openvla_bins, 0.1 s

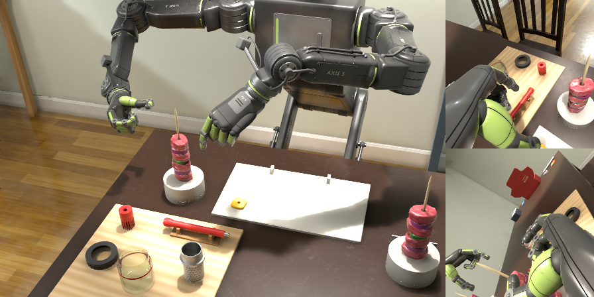R -197 -84 1334, 83 18 -54, -53 56 -63, 34, tips 16 13 109, 15 81 110, 7 43 74, -10 40 66, -21 39 60. L -5 -27 1200, -17 59 79, 80 -39 46, 53, tips 15 0 124, 15 -93 125, 6 -44 74, -10 -40 66, -22 -40 59. Base. Camera 917, -5 -81 -59

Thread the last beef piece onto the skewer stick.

done
